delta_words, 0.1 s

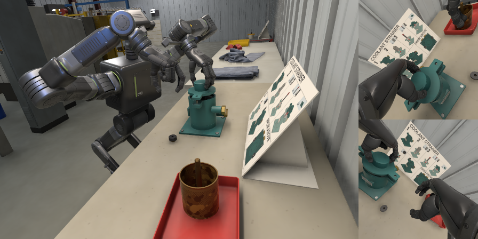R -55 198 659, 0 100 0, 98 0 -18, 48, tips 15 15 125, 23 78 126, 6 78 126, -10 40 66, -22 39 60. L 63 244 819, 0 100 0, -72 0 69, 49, tips 16 -15 124, 24 -78 125, 6 -79 125, -10 -43 56, -22 -42 51. Base. Camera 436, -4 43 90, 99 10 0

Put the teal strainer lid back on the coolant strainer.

R right 0 open 1t500499500i500500500m500500500r500500500l501500499 L down 8 tipaway 0 close 14t502470493i499515497m500515496r500501500l500500500 B500500500
